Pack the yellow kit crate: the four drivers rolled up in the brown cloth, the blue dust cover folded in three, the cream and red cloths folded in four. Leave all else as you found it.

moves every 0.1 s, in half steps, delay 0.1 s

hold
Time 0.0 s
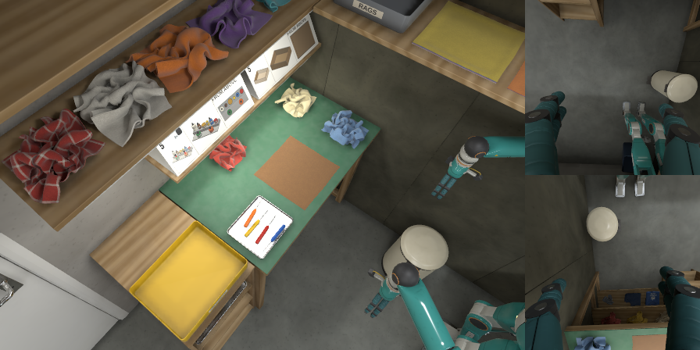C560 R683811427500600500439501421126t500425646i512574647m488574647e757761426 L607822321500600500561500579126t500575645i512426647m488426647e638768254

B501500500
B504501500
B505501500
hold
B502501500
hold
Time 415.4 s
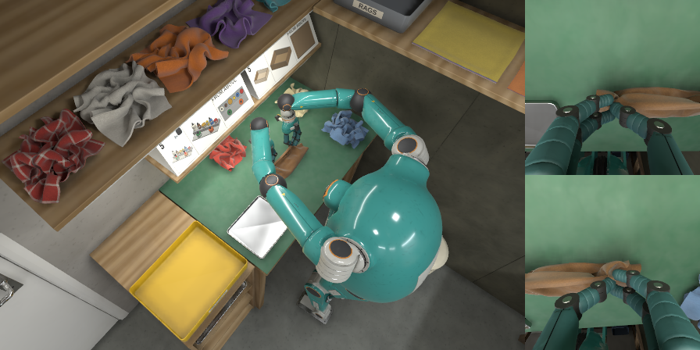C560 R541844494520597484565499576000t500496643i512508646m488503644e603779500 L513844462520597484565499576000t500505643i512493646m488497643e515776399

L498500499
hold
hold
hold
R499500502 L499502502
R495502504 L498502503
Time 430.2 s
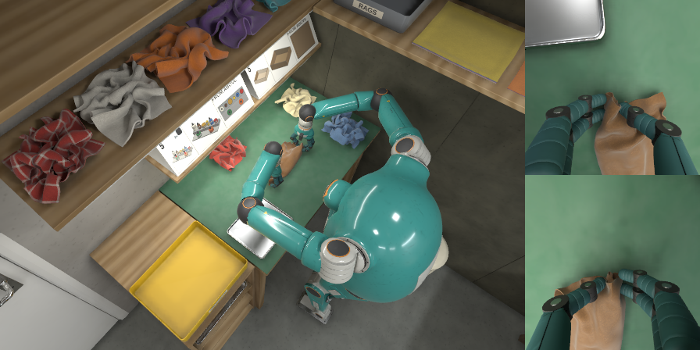C560 R552854497500600500591500458016t500483644i512516646m488516646e625783504 L516855450500600500431500572014t500516644i512484645m488485645e496782379

hold
R500502500m500498500 L500502500i500502500m500502500
Ri500499500 Lt500500501i500501500
Rt500501500 Lt500501501i500500501m500500501
Ri500500501m500499500
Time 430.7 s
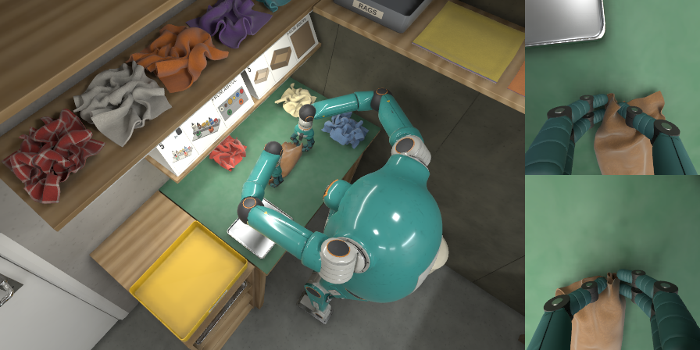C560 R552855497500600500591500458013t500484644i512514645m488514646e625783504 L516855450500600500431500572011t500514644i512486645m488486645e496782379

Rt500500501i500501501m500500501
Lm500501500
Rt500504499i500498499m500497499 Lt500497499i500503499m500504499
Ri500496499m500495499 Lt500496499i500504499
Rt500505498 Lm500504499
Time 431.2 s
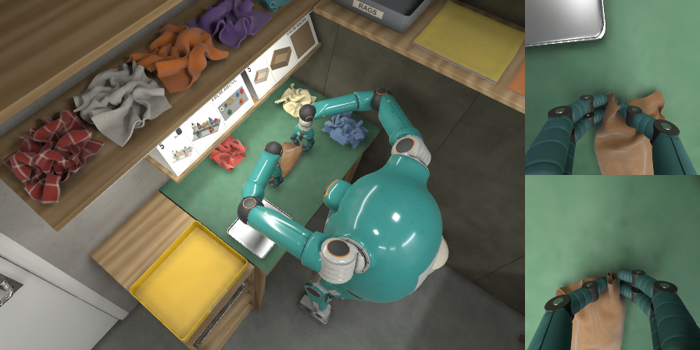C560 R552854497500600500591500458013t500485645i512514646m488514646e625783504 L516855450500600500431500572011t500514644i512486646m488487646e496782379

Rt500504499m500496499
Rt500504499 Lt500498500
Lt500499500i500501500m500501500
Li500500501
Lt500500501
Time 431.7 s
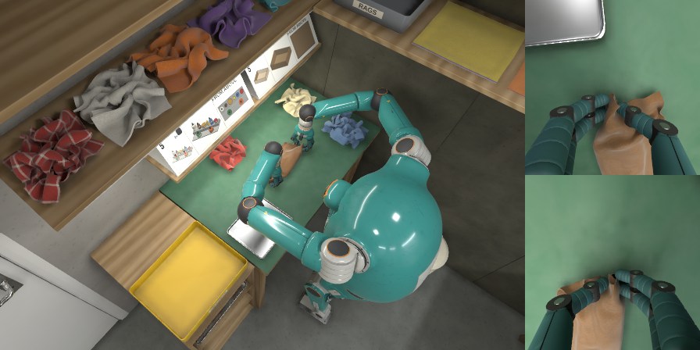C560 R552855497500600500591500458009t500487644i512512645m488513646e625783504 L516855450500600500431500572009t500513645i512488646m488488646e496782379

Rt500501500i500500501m500498500 Lm500501500
Rm500499500
Ri500501500
Rt500500501i500501500
L500502500
Rt500502500i500499500m500498500 Lt500498499i500502499m500503499
R500502500t500504499i500497500m500496499 Lt500494498i500505499m500505499
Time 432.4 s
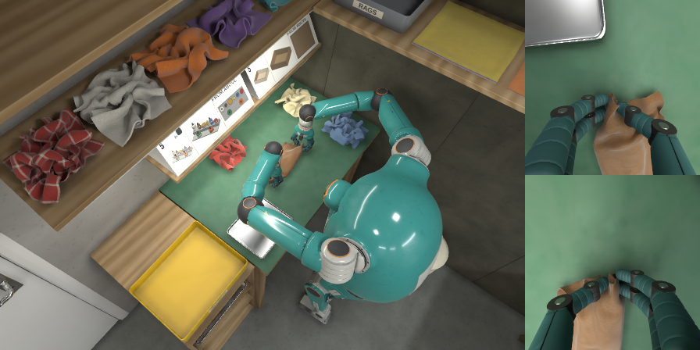C560 R552854497500600500591500458010t500486645i512513646m488513646e625783504 L516855450500600500431500572009t500514645i512487647m488487646e496782379

Ri500496499 Li500505498
Rt500505498m500495498
Ri500497499 Lt500495498i500503499m500505499
Rm500496499
hold
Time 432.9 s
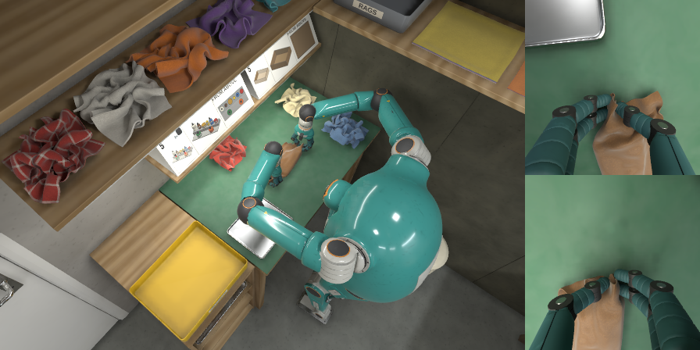C560 R552855497500600500591500458006t500488644i512510645m488511646e625783504 L516855450500600500431500572004t500511645i512490645m488489646e496782379

L500500500t500495498i500503499
hold
Rt500508497i500495498m500493497 Lt500491496i500506498m500507497
Rt500515493i500489496m500488495 Lt500484492i500511495m500513494
Rt500519490i500486494m500484493 Lt500479489i500515493m500517492
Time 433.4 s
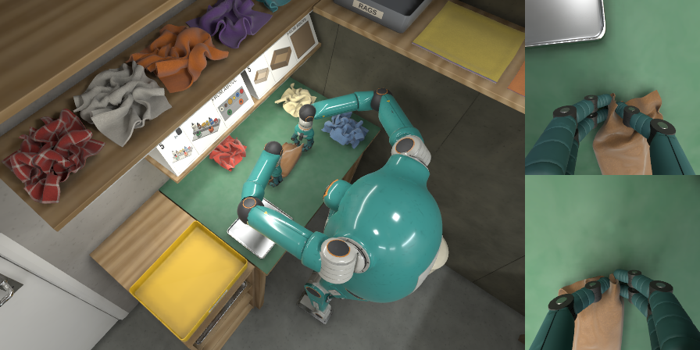C560 R552855497500600500591500458003t500489644i512509645m488510645e625783504 L516855450500600500431500572003t500511644i512491645m488490646e496782379

Ri500486494
Rt500518490
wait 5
R500500500 L500500500
R500496500500502500500 L501496498500498500500
R499494502499504502500 L500494497500496500500
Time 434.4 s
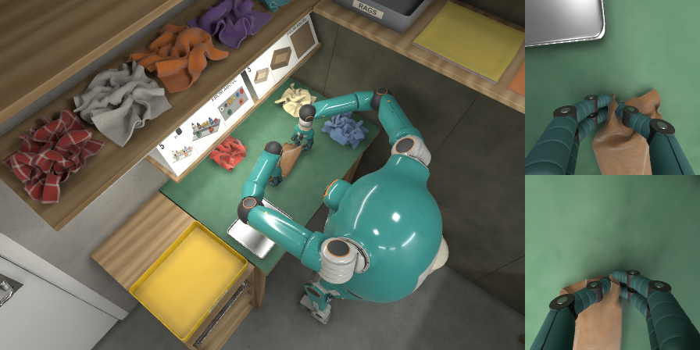C560 R552854497500600500591500458000t500491643i512507644m488509645e625783504 L516855450500600500431500572001t500510644i512492645m488491646e496782379

R499490502500504503500 L498490499500496500500
R502488501502504501500m500485493 L500488500499496502500
R502488501500506500500 L500488500499496502500
R500490500500506500500 L500490500498496499500
R500490500500504500500 L498490499500496500500
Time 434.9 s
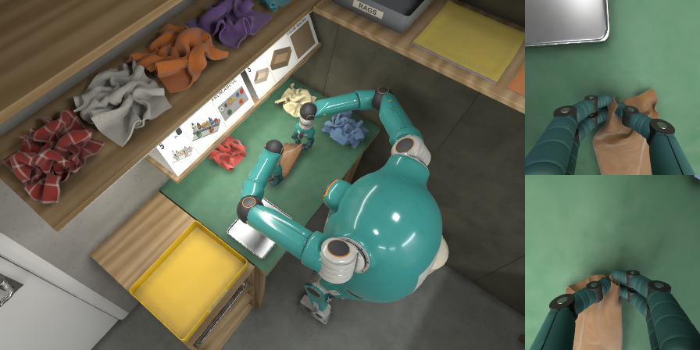C560 R552852497499600500589500454000t500491643i512507644m488509645e626782505 L516852450500600500428500569001t500510644i512492645m488491646e496780379

R500488500500504500500 L498490499500496500500
R500488500500506500500 L500488500500496500500
R500488500500506500500 L500488500500496500500
R500490500500506500500 L500490500500496500500
R500490500500506500500 L500490500
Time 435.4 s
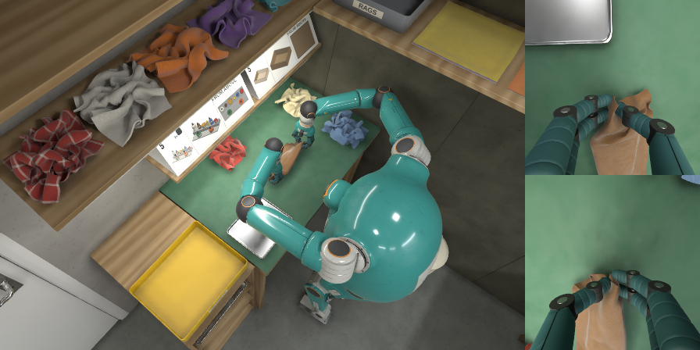C560 R552849497499600500586501450000t500491643i512507644m488509645e626780505 L516849450500600500425500567001t500510644i512492645m488491646e495779379

R500488500 L500488500500498500500
R500488500500504500500 L500488500500496500500
R500490500500504500500 L500490500
R500492500498504499500 L502492501500498500500
R500494500 L502494501
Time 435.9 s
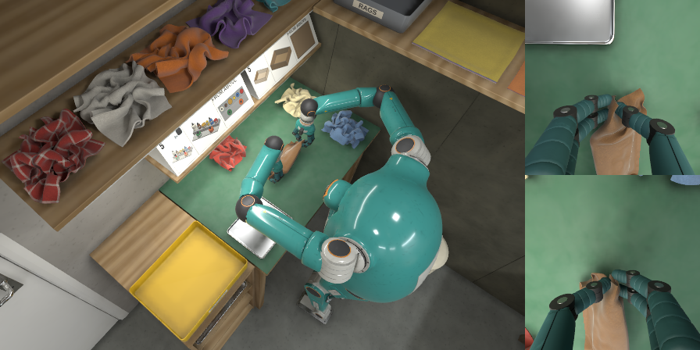C560 R552846497499600500584501446000t500491643i512507644m488509645e626779505 L516846450500600500424500564001t500510644i512492645m488491646e495777379

R500498500500502500500
hold
hold
Rt500518491
hold
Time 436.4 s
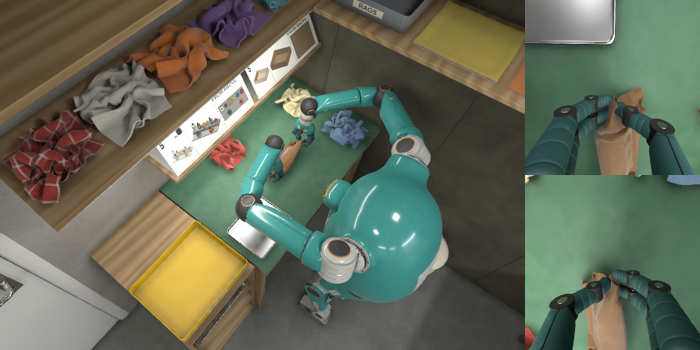C560 R552845497499600500583500445000t500491643i512507644m488509645e626779505 L516845450500600500423500564001t500510644i512492645m488491646e495777379

hold
hold
hold
hold
hold
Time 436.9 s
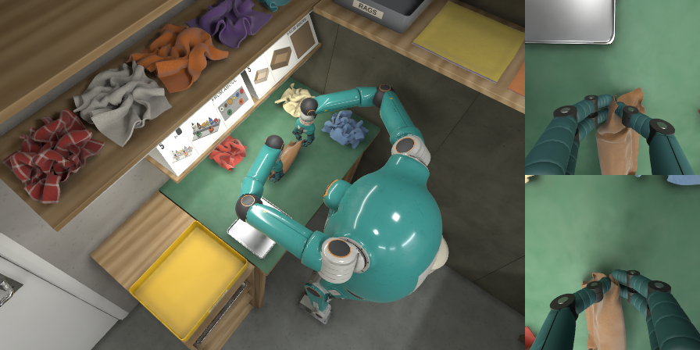C560 R552845497499600500583500445000t500491643i512507645m488509645e626779505 L516845450500600500423500564001t500510644i512492645m488491646e495777379

hold
hold
hold
hold
hold
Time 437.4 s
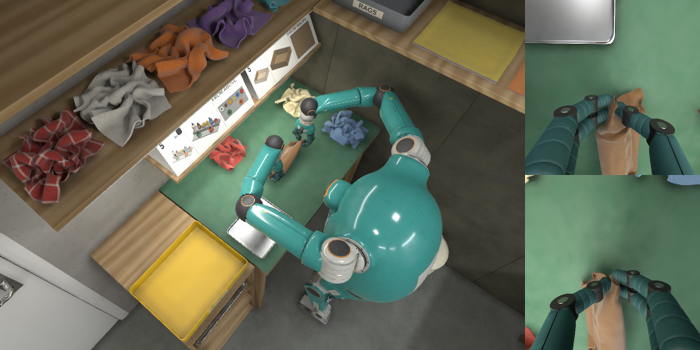C560 R552845497499600500583500445000t500491643i512507645m488509645e626779505 L516845450500600500423500564001t500510644i512492645m488491646e495777379

hold
hold
R500498500 L498498499
R501490498 L498490499
R500482497500502500500 L500482497500498500500
